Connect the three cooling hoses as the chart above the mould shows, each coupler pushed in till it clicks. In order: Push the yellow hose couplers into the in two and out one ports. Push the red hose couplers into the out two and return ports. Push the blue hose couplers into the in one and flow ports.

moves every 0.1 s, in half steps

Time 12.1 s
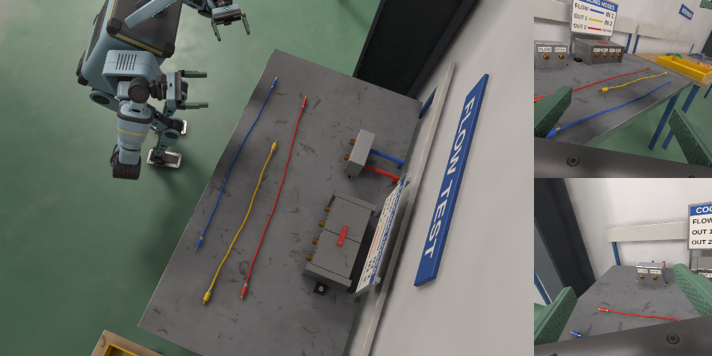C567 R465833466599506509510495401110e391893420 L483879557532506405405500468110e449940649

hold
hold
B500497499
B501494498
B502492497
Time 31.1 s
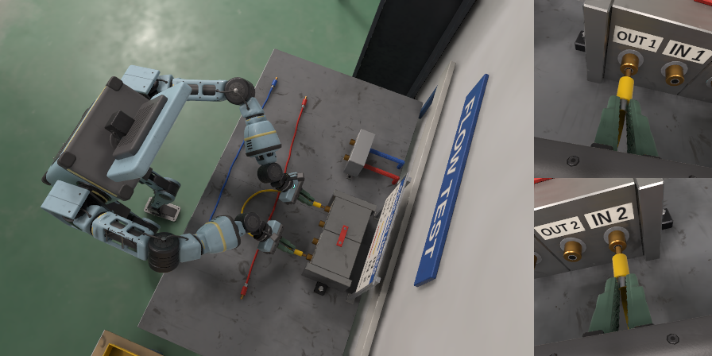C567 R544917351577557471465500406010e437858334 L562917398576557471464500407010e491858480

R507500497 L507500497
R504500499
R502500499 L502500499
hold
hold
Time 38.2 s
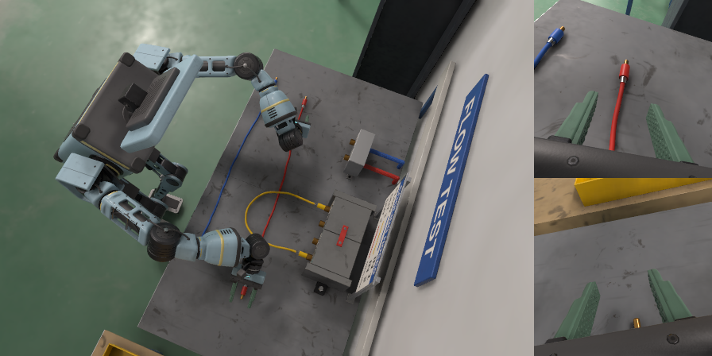C567 R497915304476556421404500529056e435863343 L551914492523556580596500473056e498858507

B497533500
B497530500
B497526500
B498522500
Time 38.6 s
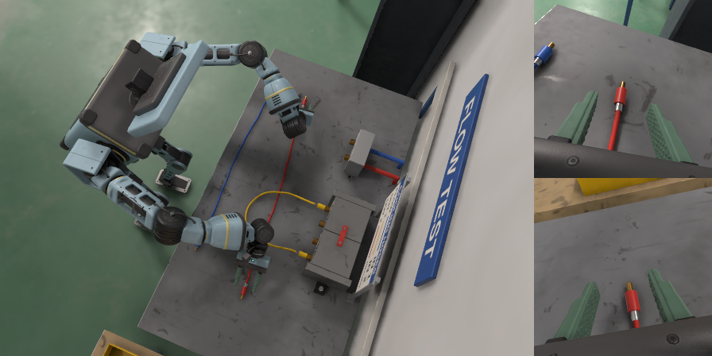C567 R501915317476556421404501529056e439863356 L555914505523556580596500473056e502858520

B498517500
B499512500
B500506500
hold
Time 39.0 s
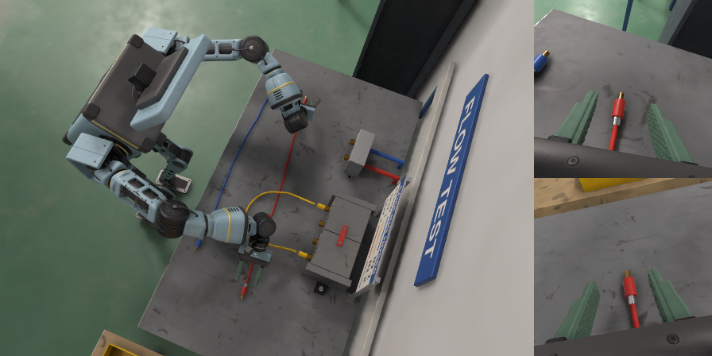C567 R502915321476556421404501529056e441863362 L556914509523556580596500473056e503858526

hold
hold
hold
R501500502500500500476 L501502502500500500476
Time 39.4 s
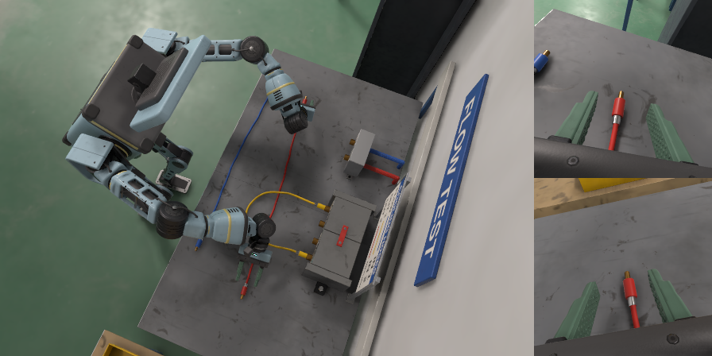C567 R502915321476556421404501529056e440863361 L556914509523556580596500473056e503858525

R500506500 L500506500
R501514502 L500514500
R500524504 L501526502
R500532506498498501500 L503536503500502500500
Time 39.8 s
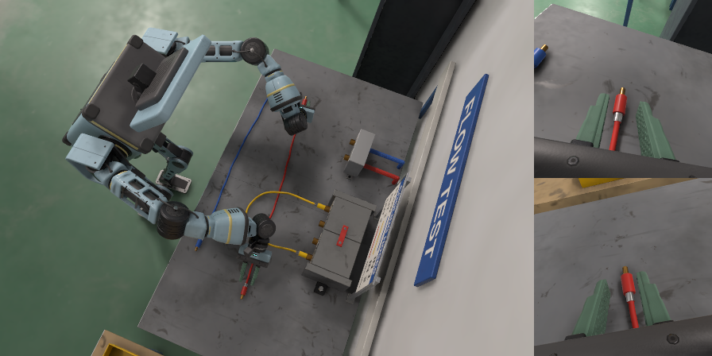C567 R502919322476556421404501529032e441865362 L556919509523556580596500472032e504860525

R500538504 L504540505
R499540503 L502542506
R497536499 L502538506
R499534496 L502534506
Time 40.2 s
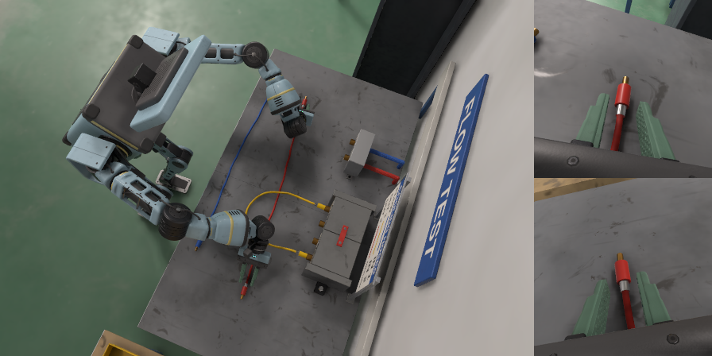C567 R501927322477556420404500528032e442870362 L557927510523556580596500472032e504865525

R499524496 L501524504
R499516498 L499516503
hold
hold
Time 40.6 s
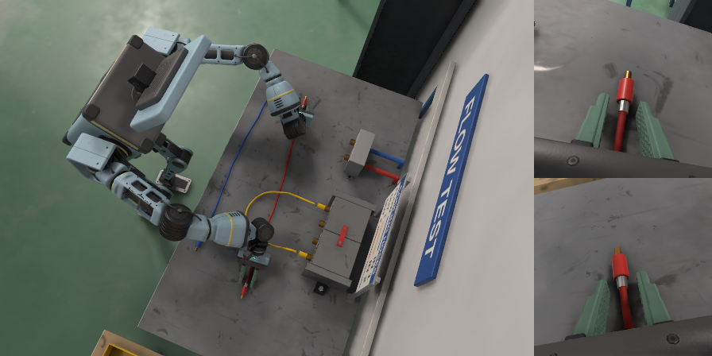C567 R501930321477556420404500528032e442872362 L557930511523556580596500472032e505867525

hold
hold
R500500500500500500468 L500500500500502500468
hold
hold
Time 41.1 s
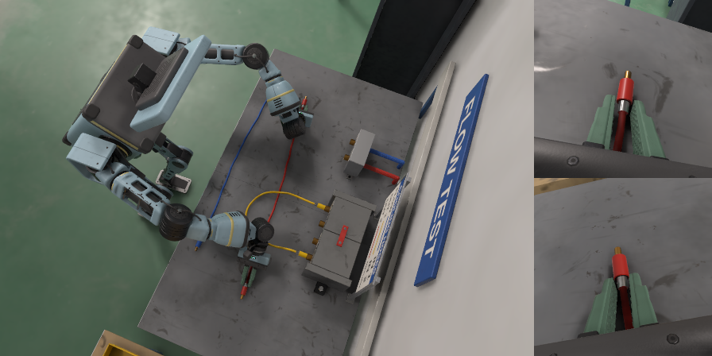C567 R501930321477556420404500528011e442872362 L557930511524556579596500471012e505867525

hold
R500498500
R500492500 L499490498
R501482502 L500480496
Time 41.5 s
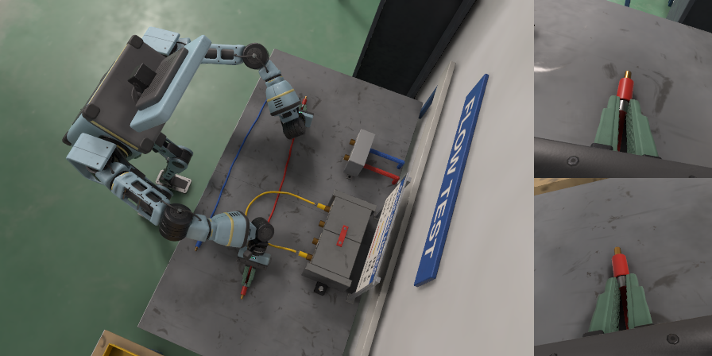C567 R501929321477556420404500528010e442871362 L557930511524556579596500471010e505867525

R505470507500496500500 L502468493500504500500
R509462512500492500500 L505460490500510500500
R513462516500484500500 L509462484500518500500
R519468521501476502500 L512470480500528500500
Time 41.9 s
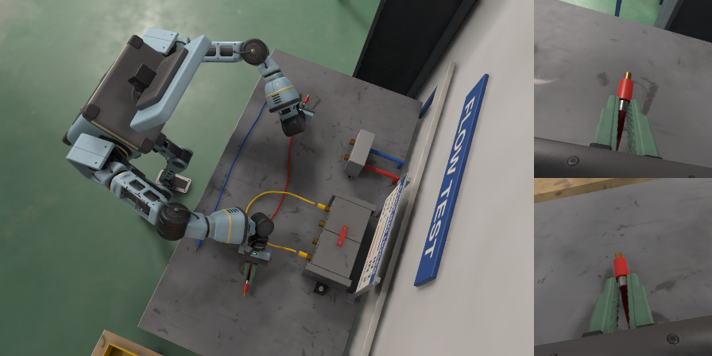C567 R503922324482556419402500521011e440866361 L558922508530556577593500463011e504862526

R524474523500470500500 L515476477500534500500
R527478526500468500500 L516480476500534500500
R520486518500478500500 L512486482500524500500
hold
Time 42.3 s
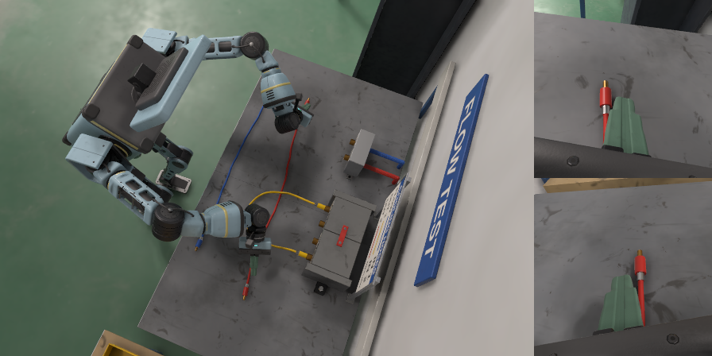C567 R508917329499555417400500501000e438861359 L561917504547556568582500443000e503857529

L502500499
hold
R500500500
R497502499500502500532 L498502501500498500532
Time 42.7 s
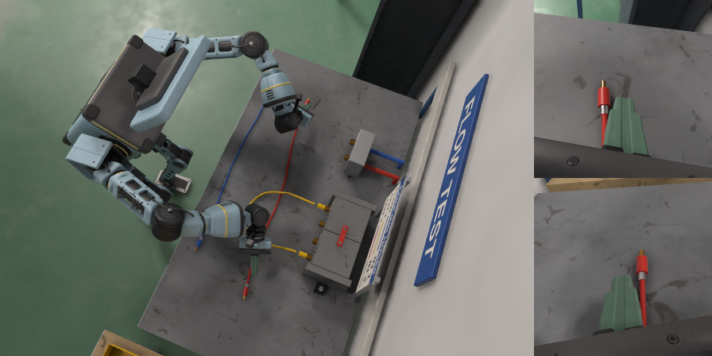C567 R508917329500556417400500501000e438861359 L561917503547556568582500443000e503857529

R493506494500504500500 L497506503500494500500
R488514485500510500500 L495514510500488500500
R482524477500516500500 L493522516500480500500
R480530476500518500500 L491528516500476500500
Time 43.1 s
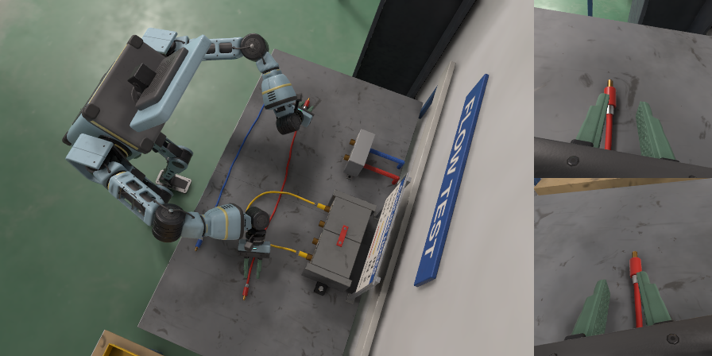C567 R506920326494556417400500508032e438863358 L560920506541556572587500451032e504859528

R480532476500518500500 L491532516500478500500
R486532480500514500500 L495532515500484500500
R492532486500508500500 L498532512500490500500
R497528493 L500528506
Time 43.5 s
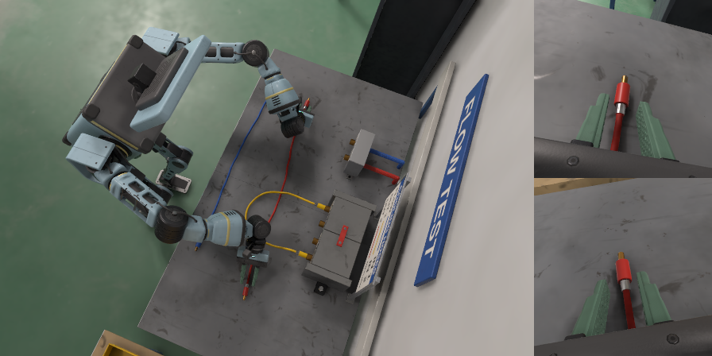C567 R503927321485556418402500518032e439869359 L559927509531556577593500462032e504865526

R498520494 L501520504
R499510496 L501512502
hold
hold
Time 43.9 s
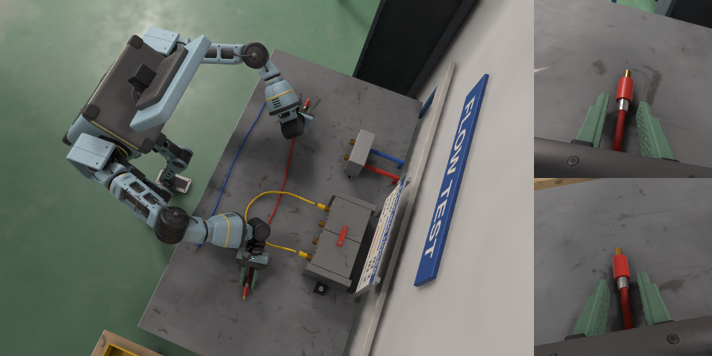C567 R502930321485556418402500518032e440871359 L559930509531556577593500463032e505867526

hold
R500500500500500500468 L500500500500500500468
hold
hold
hold
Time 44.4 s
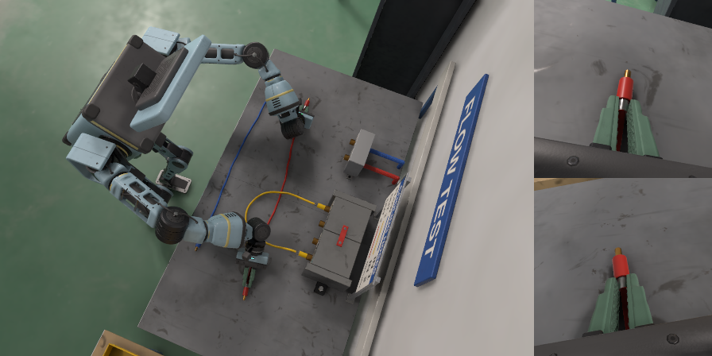C567 R502930321485556418402500518010e440871359 L559930509531556577593500463010e505867526

hold
hold
R501496502 L500494500
R501488502 L499486498
R502474506500498500500 L500474496500502500500
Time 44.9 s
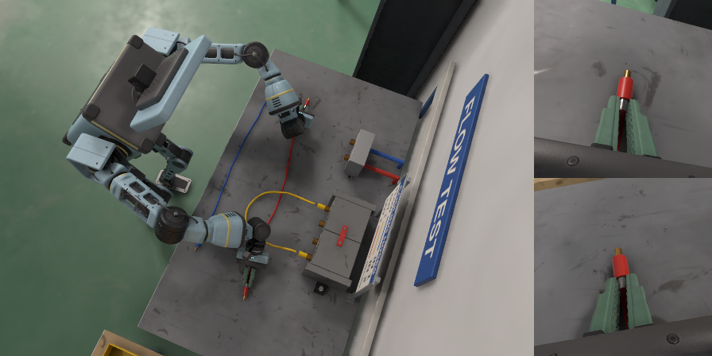C567 R502929321485556418402500518010e439870359 L559929509531556577593500462010e505866526

R506462509500496500500 L501462491500508500500
R510460515500488500500 L505458485500516500500
R518466523500478500500 L510464481500524500500
R525470526500472500500 L515472477500530500500
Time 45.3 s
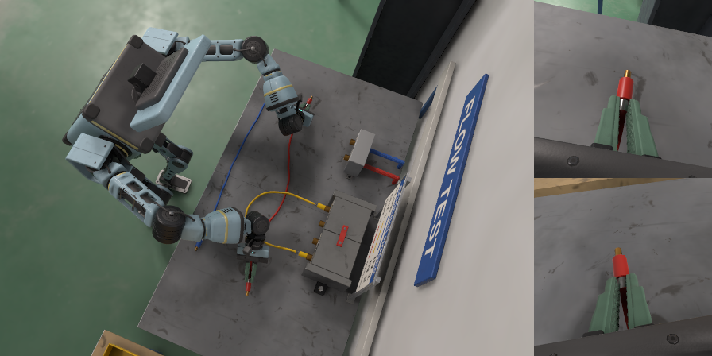C567 R505921324493556417400500509010e437864357 L560921506540556573588500452010e504860528

R528474528500470500500 L516476474500536500500
R530476531500468500500 L518476474500538500500
R530476531500466500500 L516476474500536500500e492470518
R530476531500466500500 L516478474500536500500
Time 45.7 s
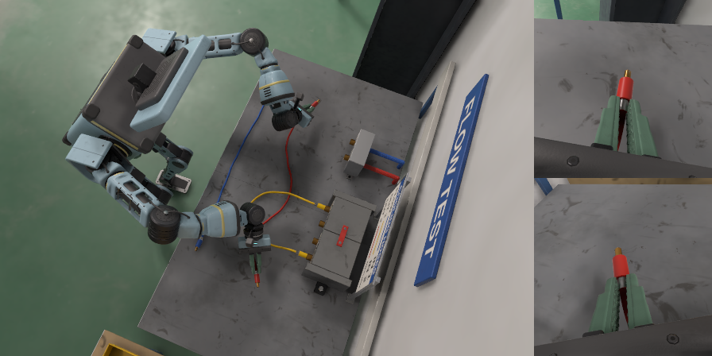C567 R511915331513555418401500484010e435859356 L564915500558556559571500430010e502854532

R527476530502468499500e485470495 L515476473500536500500
R529478536502468499500e488474496 L514478469500536500500e496498534
R529480540501466502500 L512480465498536501500e498504533
R529486547500466500500 L511486461500536500500
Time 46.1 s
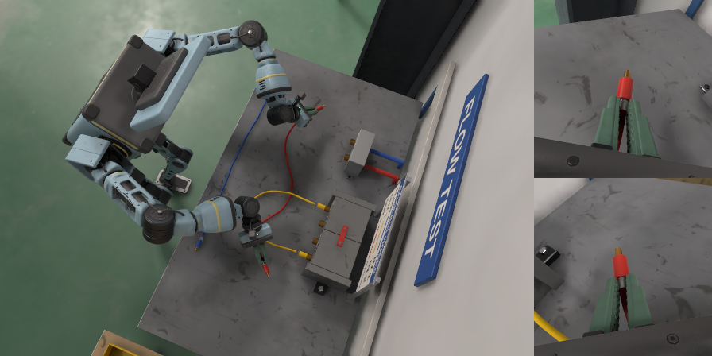C567 R518911339533556424409500460010e432854355 L567911493572556541549500413010e501853538

R532488554500466500500 L509488451499538498500
R532492558500468500500 L504492445500538500500
R531494563500468500500 L503494443500536500500
R529494564502466499500e502490506 L503494441498536501500
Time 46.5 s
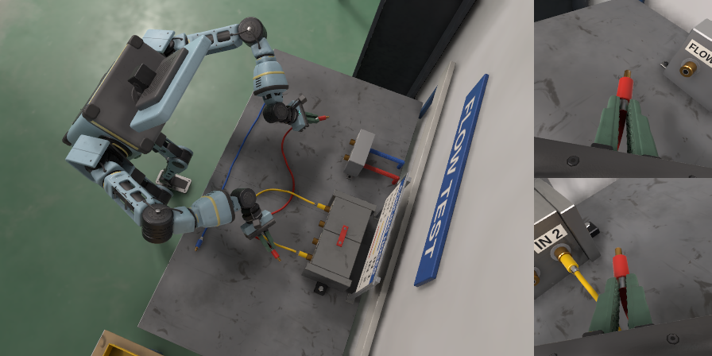C567 R525908352551556435422500438010e431852355 L568908482581556519523500403010e501852540

R529494564502466499500 L501494442498536501500
R529494564500466500500 L501494442500536500500
R531496563500466500500 L501496442500538500500e499498503
R533504551500468500500 L506500444499536498500e500500500
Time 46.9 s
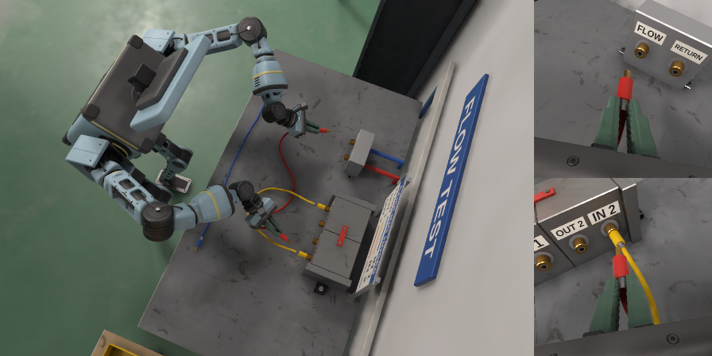C567 R531907366566556450440500420010e432851356 L568907469583556495494500400010e501851541

R536514537500470500500 L513508450499534498500e502506499
R542526518502472499500 L522522457500532500500
R543536500502476499500 L534534467499528503500
R541534490500482500500 L540538476498522501500
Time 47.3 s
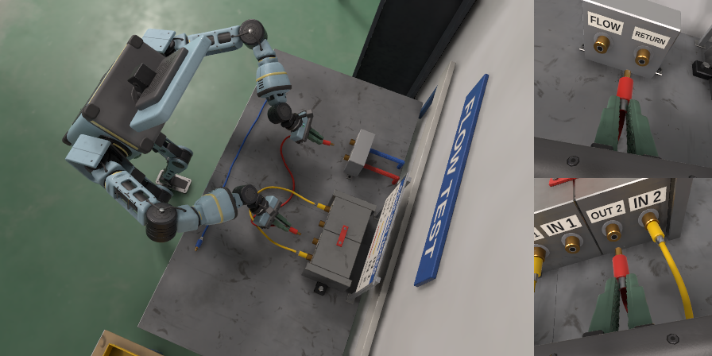C567 R540913370575556466458500409010e434856356 L573912459579556476471500404010e502855540

R534526489499488498500e514516509 L536530482499514498500
R523516493e510508509 L525518488500508500500
R511506496500498500500e505510502 L515508494500504500500
R506502498e503506501 L507502497
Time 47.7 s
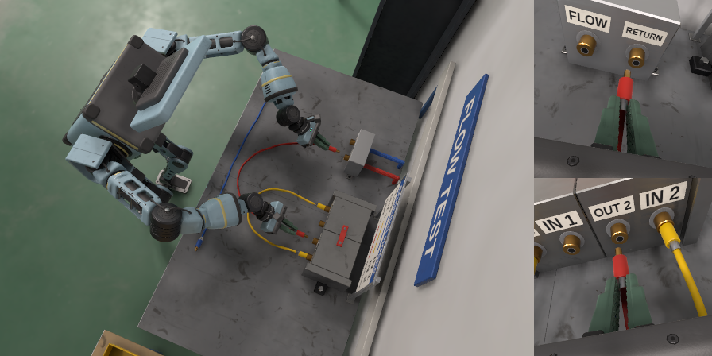C567 R546916369577556470464500407010e436859358 L579916456577556469463500407010e503859537

Re503500503
hold
hold
hold
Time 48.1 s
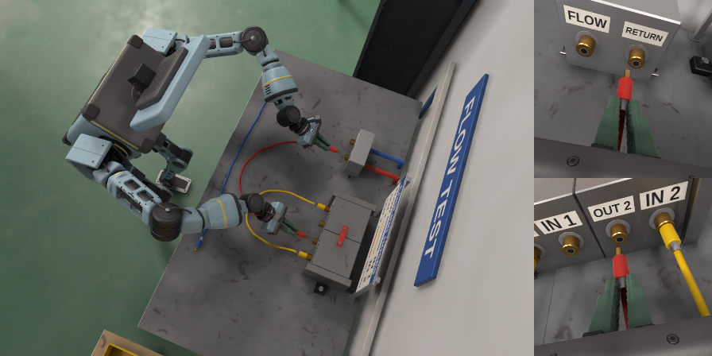C567 R546917368577556470464500407010e437859358 L579916456577556469463500407010e503859537

R501500497 L501500497
R502500495 L503502492
R504500494 L506502487
R508500493499500498500 L507502484
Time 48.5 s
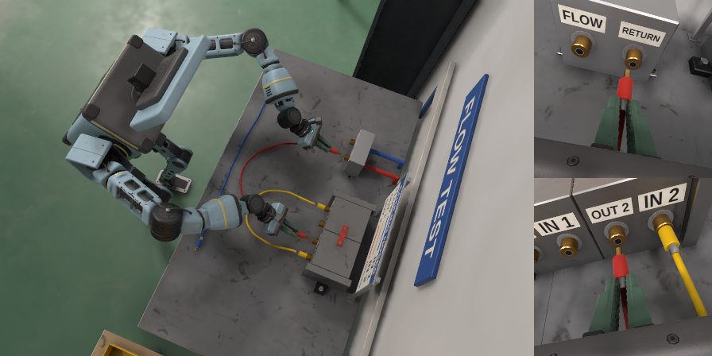C567 R547917367577556470464500407010e437859358 L580917454577556470463500407010e503860535

R512500493 L510500487
R512500493 L513500490
R513500495 L515500494
R513500495 L513502495
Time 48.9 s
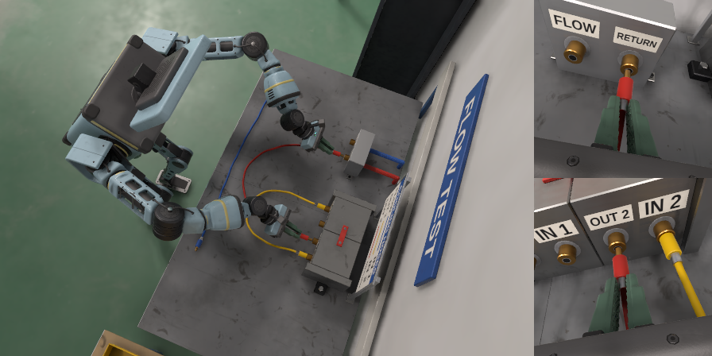C567 R550917366578555470464500407010e438860359 L583917452577556470464500407010e504861532

R509500496 L509500496
R506500498 L506500498
hold
L502500499
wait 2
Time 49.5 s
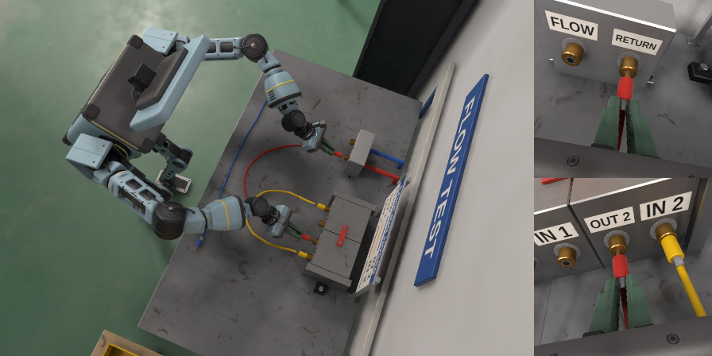C567 R551917366578555470464500407010e439861360 L584917451577556469463500407010e504861530

R512502493 L514502497
R523504487499500498500 L526504494e501504476
R526506483 L530506495501500497500
R526508483 L528506495
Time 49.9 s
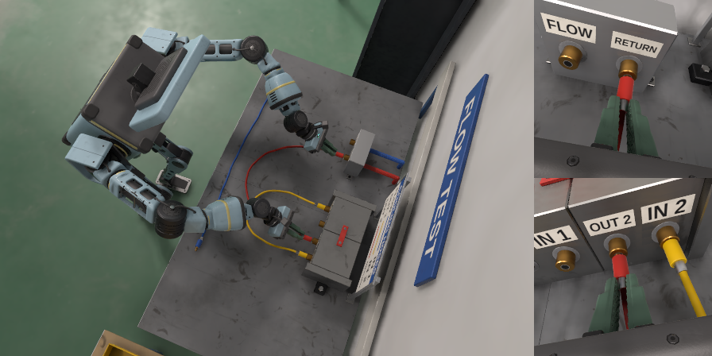C567 R552917365578555470465500407010e440863361 L586918451577556469463500407010e504862528

R529506480 L532506494
R531508479497502497500e513504516 L536506494
R532508479e513506516 L538508494
R531508479 L535510495
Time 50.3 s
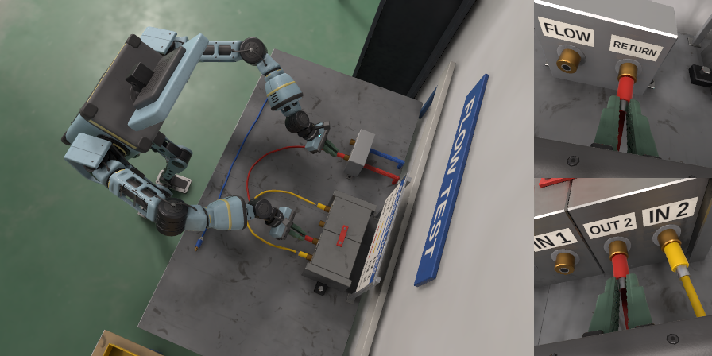C567 R554917364578555470465500406010e442863363 L587917450577557469463500407010e504862526

R530508477 L535510495
R529508480 L533508496
R520504486 L523506498
R512502491499502498500 L513502499
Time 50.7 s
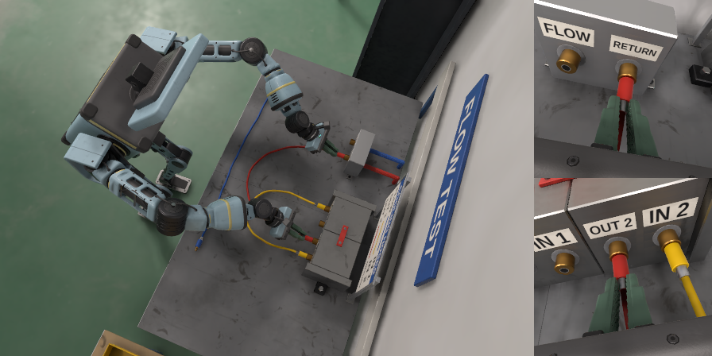C567 R554917364578555470465499407010e441863363 L587917450577556469463500407010e504862526

R504498499501502497500 L502498499499498498500
R497496503 L494496500
R495494504 L494496500498500501500
R497494503500500500500
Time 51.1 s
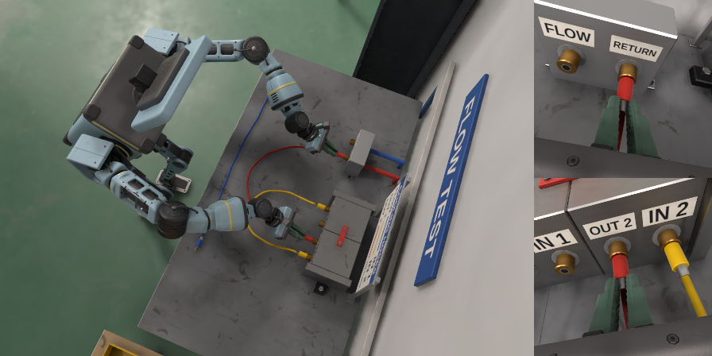C567 R554917364578555470464500407010e440862361 L587917450577556470463500407010e504861528

hold
hold
R497496503500498500540 L496496500500500500540
R499496503500498500540 L496496500500500500540
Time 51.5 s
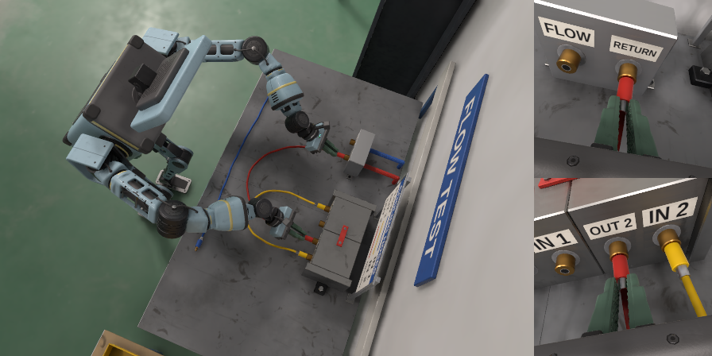C567 R554917365578556470464500407018e440862362 L587917450577556469463500407015e504862528

R498496501500500500538 L498496501500500500540
R500496500 L501496502
R494484502 L493482503
R483468505 L483468507
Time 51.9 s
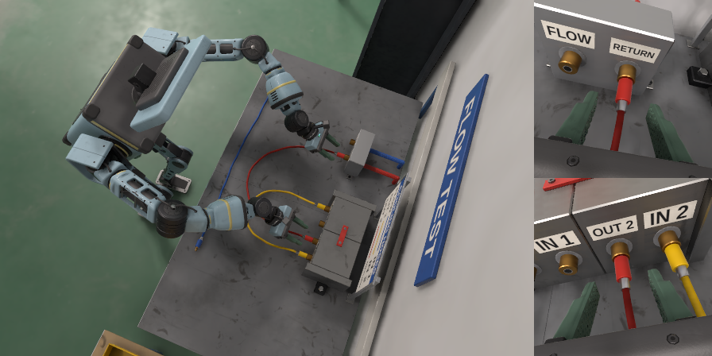C567 R553915365577556470464500407056e440861361 L586915450577556469463500407055e504860529

R468458506502504499500e480464487 L472460517500494500500e492464523
R457460506502512499500 L464460529500488500500
R447474502500520500500 L461474543500480500500
R439492498500528500500 L461492554500472500500
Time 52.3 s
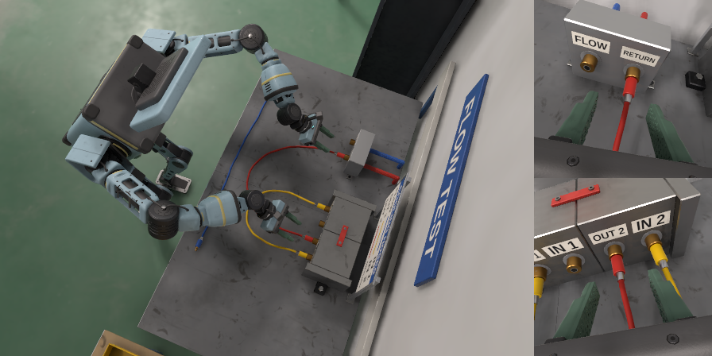C567 R544907366575555464456501410056e435853358 L579907457579556476471500404055e502853535

R436502495501532502500 L459502559500466500500
R433506494501536502500e494484500 L458504562499464503500e494486517
R432506492501536502500e497484503 L457506564499464503500e494484511
R431508495501536502500e497486503 L457508564501462502500
